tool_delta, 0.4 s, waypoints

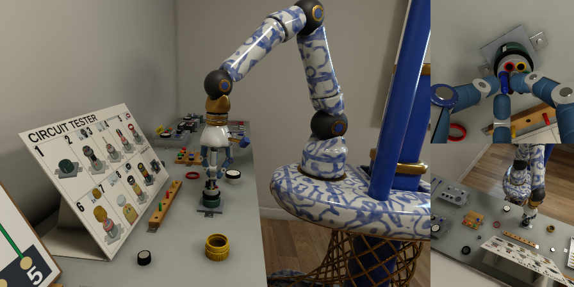R 7 293 656, -1 100 0, -92 -1 -40, 12, tips 0 -12 147, 15 9 146, -12 7 146. Base. Camera 390, 1 29 96, 100 -3 0

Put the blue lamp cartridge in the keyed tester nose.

R500501490500500500488t500507500i493496501m506497501
